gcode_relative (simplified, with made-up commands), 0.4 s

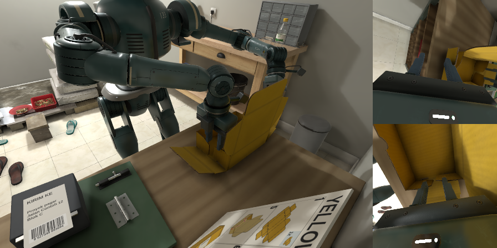R 510 -26 893, -2 13 -99, 100 1 -2, 36. L 526 298 900, 47 -35 -81, 1 -92 40, 50. Base. Camera 797 -393 1286, -61 53 -59, 64 77 3

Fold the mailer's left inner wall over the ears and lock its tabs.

T1 G91 G1 X0.0 Y0.0 Z0.0 A0.0 B0.0 C0.0 S36.5
T2 G91 G1 X0.8 Y-12.0 Z5.1
